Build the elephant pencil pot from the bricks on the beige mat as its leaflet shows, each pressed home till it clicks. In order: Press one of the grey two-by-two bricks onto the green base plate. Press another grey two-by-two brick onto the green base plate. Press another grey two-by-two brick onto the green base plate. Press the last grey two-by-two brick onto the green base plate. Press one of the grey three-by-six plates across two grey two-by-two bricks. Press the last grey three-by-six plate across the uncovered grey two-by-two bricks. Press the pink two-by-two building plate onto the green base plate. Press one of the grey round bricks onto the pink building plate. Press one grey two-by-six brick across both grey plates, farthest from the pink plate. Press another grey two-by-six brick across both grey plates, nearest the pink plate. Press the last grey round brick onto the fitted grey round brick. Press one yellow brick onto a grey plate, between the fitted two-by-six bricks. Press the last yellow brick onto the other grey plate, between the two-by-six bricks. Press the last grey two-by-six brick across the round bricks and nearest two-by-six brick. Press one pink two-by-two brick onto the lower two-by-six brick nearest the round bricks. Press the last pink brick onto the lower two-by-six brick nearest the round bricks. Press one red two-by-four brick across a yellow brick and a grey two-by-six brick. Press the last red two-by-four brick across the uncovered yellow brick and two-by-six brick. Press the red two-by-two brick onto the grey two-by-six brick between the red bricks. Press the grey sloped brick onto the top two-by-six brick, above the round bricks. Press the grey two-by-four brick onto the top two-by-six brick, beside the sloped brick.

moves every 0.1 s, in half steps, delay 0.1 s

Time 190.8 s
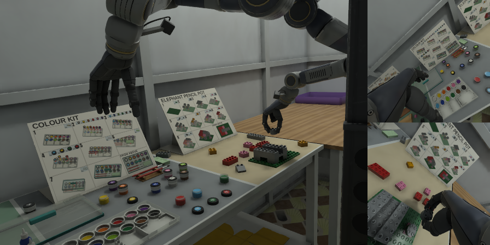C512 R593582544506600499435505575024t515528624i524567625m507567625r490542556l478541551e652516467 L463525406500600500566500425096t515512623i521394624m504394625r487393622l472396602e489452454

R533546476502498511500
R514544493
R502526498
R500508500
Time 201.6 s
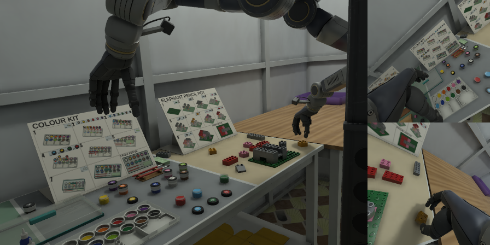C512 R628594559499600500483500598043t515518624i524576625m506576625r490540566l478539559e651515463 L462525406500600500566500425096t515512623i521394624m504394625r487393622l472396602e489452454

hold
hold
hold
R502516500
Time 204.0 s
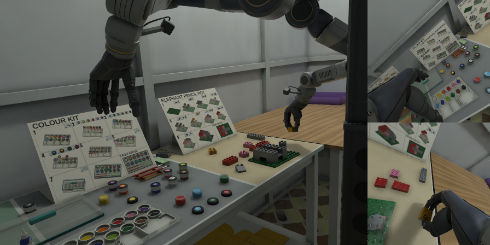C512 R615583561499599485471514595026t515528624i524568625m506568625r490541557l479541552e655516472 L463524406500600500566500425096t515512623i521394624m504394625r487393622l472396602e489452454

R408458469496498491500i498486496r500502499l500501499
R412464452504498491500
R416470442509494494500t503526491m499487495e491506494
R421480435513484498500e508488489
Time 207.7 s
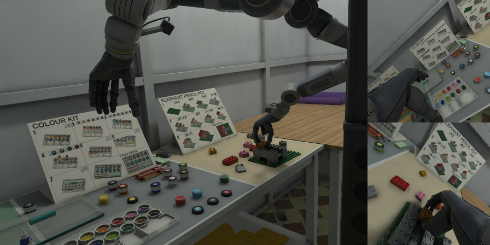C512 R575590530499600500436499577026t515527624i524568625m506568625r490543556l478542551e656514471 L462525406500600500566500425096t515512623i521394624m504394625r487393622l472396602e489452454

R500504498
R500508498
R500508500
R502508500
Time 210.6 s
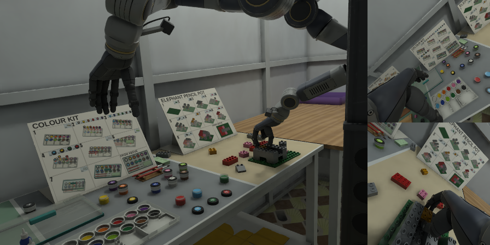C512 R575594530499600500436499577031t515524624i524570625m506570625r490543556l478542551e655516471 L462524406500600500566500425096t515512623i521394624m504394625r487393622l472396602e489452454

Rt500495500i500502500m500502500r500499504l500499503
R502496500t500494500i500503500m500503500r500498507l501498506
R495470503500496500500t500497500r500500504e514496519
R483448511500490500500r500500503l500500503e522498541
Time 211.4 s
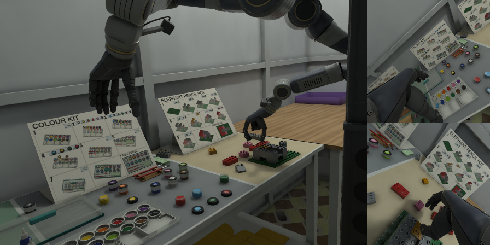C512 R566585536500600500423500564044t515517624i524576625m507576625r490541564l478540558e657520490 L463524406500600500566500425096t515512623i521394624m504394625r487393622l472396602e489452454

R406498550500448500500r500499501e437540620
R410496549502450500500r500499501e426538595
R427496540502460502500e428532563
R447500530502470502500t500500501e442520545
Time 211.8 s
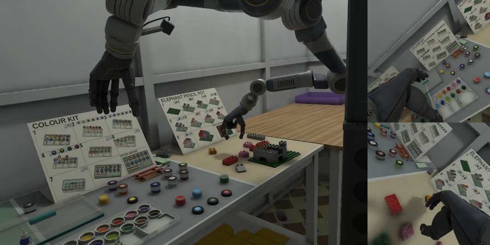C512 R543585548501600500403501525044t515517624i524576625m507577626r490540566l479539559e639532518 L462525406500600500566500425096t515512623i521394624m504394625r487393622l472396602e489452454

R456502528502474500500
R456504528502474500500
R449514532500470502500
R442528535500466502500
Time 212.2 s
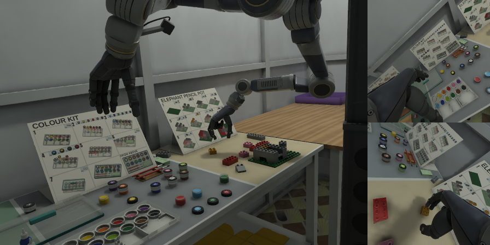C512 R533585554501600500400501507044t514517625i524576625m507577626r490540566l479539559e631533526 L463524406500600500566500425096t515512623i521394624m504394625r487393622l472396602e489452453

R456538524502476502500
R483542511
R500528502
R503508496502500500500
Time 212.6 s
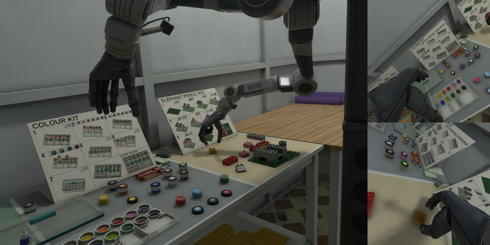C512 R524593559500600499400500490044t514517625i524576625m507577626r490540566l479539559e621531537 L462525407500600500566500425096t515512623i521394624m504394625r487393622l472396602e489452454

hold
R502500498
hold
hold
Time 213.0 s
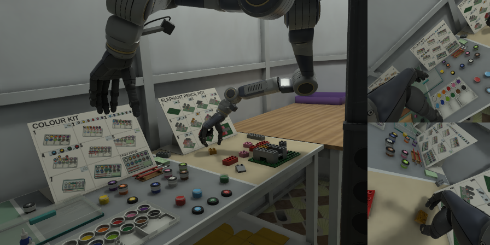C512 R524594559500600500400500490044t514517625i524576625m507577626r490540566l479539559e621531537 L463524406500600500566500425096t515512623i521394624m504394625r487393622l472396602e489452453

R502516500
R502532500500498500500
R500534498
R500526498t501505500i500496500m500495500
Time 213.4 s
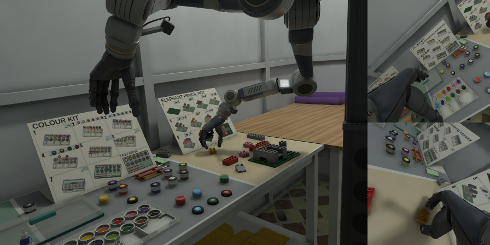C512 R524598559500600500401500489044t514517625i524576625m507577626r490540566l479539559e620531537 L462524406500600500566500425096t515512623i521394624m504394625r487393622l472396602e489452453

R500514498t501513500i500488500m500487500
hold
Rt500505499i500498500m500497499
Rt501516495i499494498m499494497r500500498l500501498
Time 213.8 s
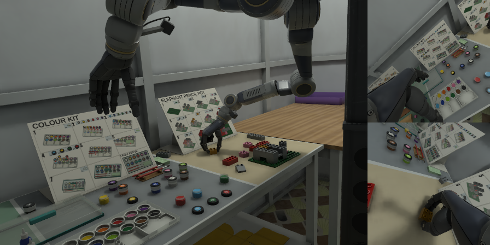C512 R524602559500600500401500489028t515524625i524568626m507568626r490540566l479539559e619532536 L462525406500600500566500425096t515512623i521394624m504394625r487393622l472396602e489452453

Rt502528490i498489496m499488494r500500497l500500497
Rt503533487i498484495m499484493l501500497
Rt504534486i498482494m499482492r500500497l501500497
Rt504535485i498481494m499481492r500500497
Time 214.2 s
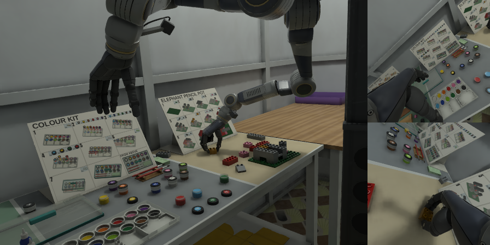C512 R524602559500600500401500489026t515528624i524568625m506568625r490540563l479539557e619532536 L462525406500600500566500425096t515512623i521394624m504394625r487393622l472396602e489452453

R502490500l500500498
R502480500t504533486i497482494m500482493r500500497l500500498
R502466498t503531488i497483495m500483494l500500498
R505454495t503529489m500484494r500501497l500501498
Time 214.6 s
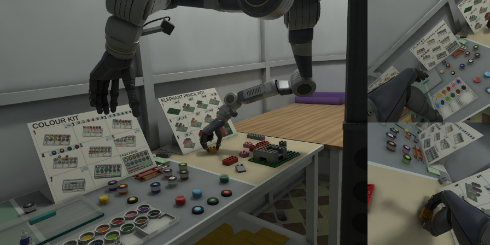C512 R524600559500600500401500489025t515528624i524568625m506568625r490540560l479539554e620532537 L462525406500600500566500425096t515512623i521394624m504394625r487393622l472396602e489452453

R524440482500510500500t503528490i498484496l500501498
R543434470500520500500t502526491i499485496m499485495
R548452465500522500500t502525491i499486496m499486495r499501499l500501499
R546476466500520500500t502524492i499487496m499487495
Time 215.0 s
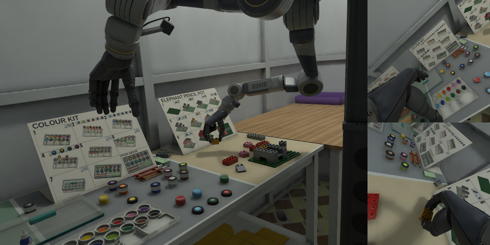C512 R530587555500600500400500499026t515527624i524568625m507568626r490541557l479540552e630532529 L462525406500600500566500425096t515512623i521394624m504394625r487393622l472396602e489452453

R543488470500520500500t502523492i498488496m499488495r500501499l500501499
R545490468498520500500t502522493r500501499
R562492457498528498500i498488497e564480454
R580492447500536498500t502525491i499487496m500487495r500501499e581464441
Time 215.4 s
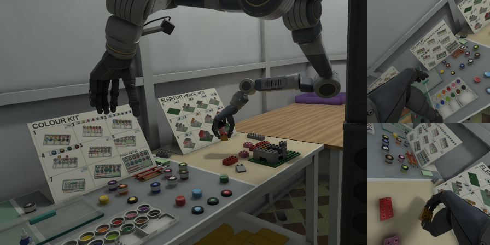C512 R539584549499600500401499512026t515527624i523568625m506568625r490542556l478542551e637533519 L462524406500600500566500425096t515512623i521394624m504394625r487393622l472396602e489452453

R588492440500538500500t502527491i499486496
R588492436498540500500m500486495
R586492436498540500500t503528490i498486496
R586494438498540500500
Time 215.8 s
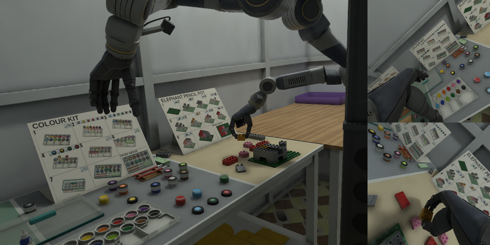C512 R557582537500600501408500540026t515527624i524567625m507568625r490543556l478542551e655523502 L463524406500600500566500425096t515512623i521394624m504394625r487393622l472396602e489452454

R586494440498540500500t503527490
R583496441500538500500t503527491
R579504445500536500500
R567514450498530500500
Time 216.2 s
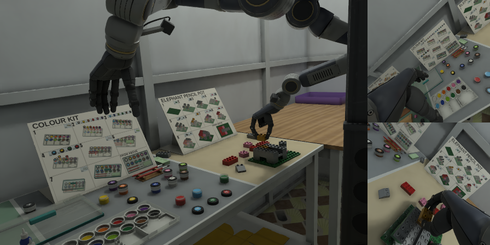C512 R577581523499600501427499568026t515527624i524568625m507568625r490543556l478542551e661502464 L462525406500600500566500425096t515512623i521394624m504394625r487393622l472396602e489452454

R543528468498518500500
R519536487498508500500
R506526499t503526491i498487496m499487495
hold
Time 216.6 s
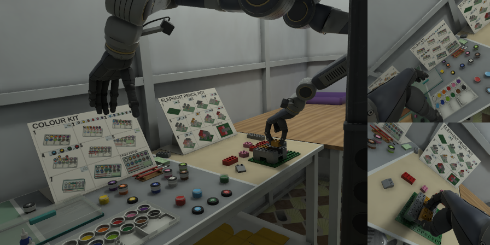C512 R585586517500600500436500577026t515527624i524567625m507568625r490543556l478542551e657498455 L462525406500600500566500425096t515512623i521394624m504394625r487393622l472396602e489452454

hold
hold
hold
hold
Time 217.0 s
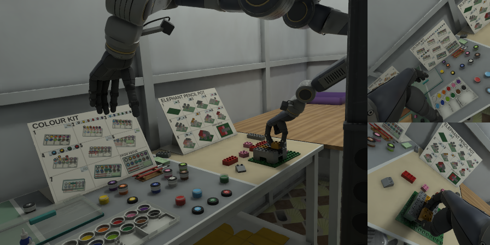C512 R585587517500600500436500577026t515527624i524568625m507568625r490543556l478542551e657499456 L462525406500600500566500425096t515512623i521394624m504394625r487393622l472396602e489452454

hold
hold
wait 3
R504504501494500509500
R505508503489500516500
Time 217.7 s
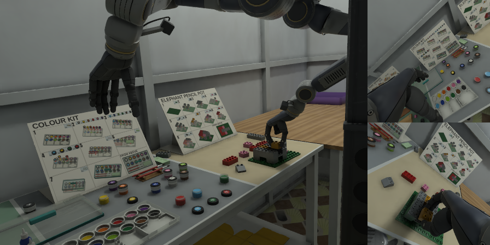C512 R585587517499600499436500577026t515527624i524568625m507568625r490543556l478542551e657499456 L462525406500600500566500425096t515512623i521394624m504394625r487393622l472396602e489452454

R505508503491500513500
R504508503
R504504501
R502502500
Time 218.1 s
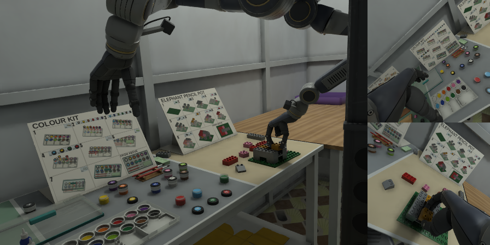C512 R585589518492599494436499577026t515527624i524568625m507568625r490543556l478542551e662498464 L463524406500600500566500425096t515512623i521394624m504394625r487393622l472396602e489452454

R502502498505500495500
R500502498510500490500
R498502498510500490500
R498504498506500491500
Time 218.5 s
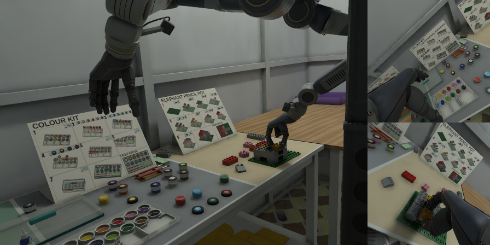C512 R585590517497600499436499577026t515527624i524568625m507568625r490543556l478542551e657500457 L462525406500600500566500425096t515512623i521394624m504394625r487393622l472396602e489452454

hold
hold
hold
hold
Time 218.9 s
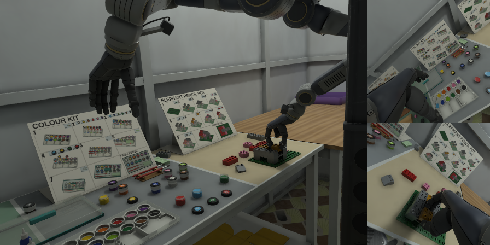C512 R585590517500600500436500577026t515527624i524568625m507568625r490543556l478542551e655500455 L462525406500600500566500425096t515512623i521394624m504394625r487393622l472396602e489452454

R500504498
R500508498
R500508498
R502508498
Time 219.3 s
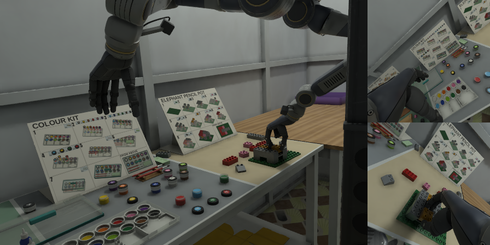C512 R585591517500600500436500577026t515527624i524568625m507568625r490543556l478542551e655501455 L462525406500600500566500425096t515512623i521394624m504394625r487393622l472396602e489452454

R502508500
R502506500
R502504500
R502506500
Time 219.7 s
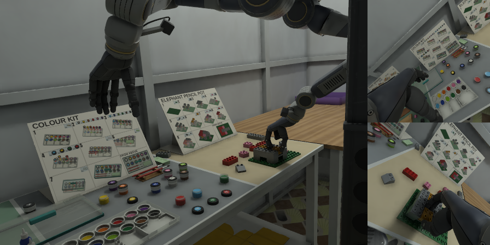C512 R585593517500600500436500577026t515527624i524568625m507568625r490543556l478542551e655502455 L462525406500600500566500425096t515512623i521394624m504394625r487393622l472396602e489452454

R502512498
R502518498
R502522498
R502522498500500500500t503528490i498487496m499487495
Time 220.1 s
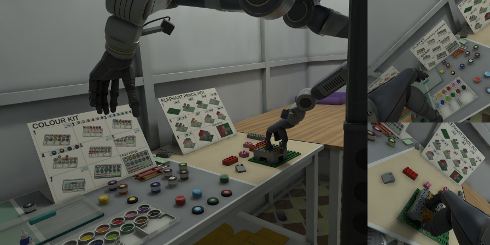C512 R585595517499600501436499577026t515526624i523567625m507567625r490543556l478542551e654503456 L463525406500600500566500425096t515512623i521394624m504394625r487393622l472396602e489452454

Rt503531489i498487497m499486495
R504520499t504534487i498485496m499485494
R504520499t505535486
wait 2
R504514499
R504506499t504534487i499486496
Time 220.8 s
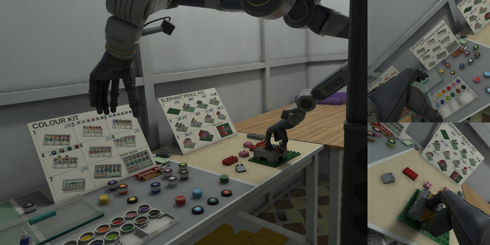C512 R585595517498600501436498577025t514526624i523566625m506566624r490543556l478542551e654503455 L463525406500600500566500425096t515512623i521394624m504394625r487393622l472396602e489452454

R504502499t504532488
R504500499t503524492i499489497m500489496
Rt501508498i499496499m500496499
Rt500499500i499501500m500501500
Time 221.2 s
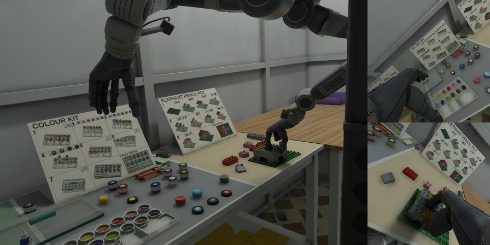C512 R585594517499600501436499577026t515526624i523567625m506567625r490543556l478542551e654503455 L462525406500600500566500425096t515512623i521394624m504394625r487393622l472396602e489452454

Rt500498500i500502500m500502500
Rt500497500i500503500m500503500
Rt500496500i500504500m500504500
Rt500495500i500506500m500505500r500500503l500499504
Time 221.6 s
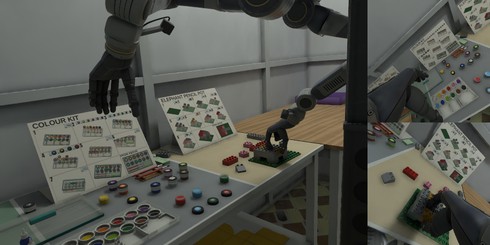C512 R585594517499600501436499577031t515524624i523569625m506569625r490543556l478542551e654503455 L462525406500600500566500425096t515512623i521394624m504394625r487393622l472396602e489452454

Rt500497500i500507500m500506500r500499504l500499503
R500496500t500496500i501509500m500508500r500498507l501498506
R500472502i501504500m500507500r500499504l500499503
R498448508498502500500i500499500m500503500r499501504
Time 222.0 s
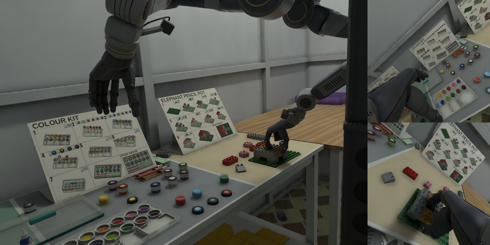C512 R585594517499600501436499577043t514519624i523577625m506576625r490541560l478540554e654503455 L462525406500600500566500425096t515512623i521394624m504394625r487393622l472396602e489452454

R490446541492504498500m500498500r500500502l500500502e537510559
R479454573486506499500r500500502e540550606
R470464588484514501500
R470472588485524501500r500499501l501500502
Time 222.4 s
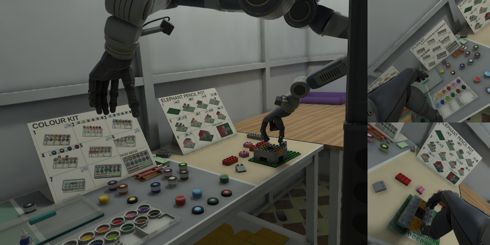C512 R582583528500600493439505579045t514517624i523576625m506577625r490541564l478539558e660510472 L462525406500600500566500425096t515512623i521394624m504394625r487393622l472396602e489453454

R477482571493536503500r500499501
R488490551501544504500r500499501
R495494534507546504500
R496498528510546502500
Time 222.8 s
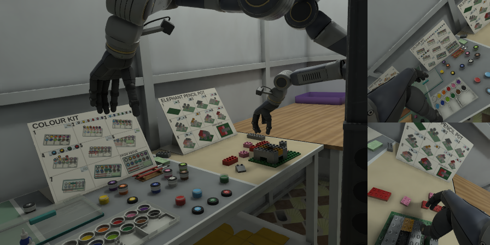C512 R577580541495599489459508591045t514517624i523576625m506577625r490540565l479539559e651520472 L462524407500600500566500425096t515512623i521394624m504394625r487393622l472396602e489452454

R498500530508546502500
R501500537508546502500
R503498547506546499500e444538513
R503498556505548497500
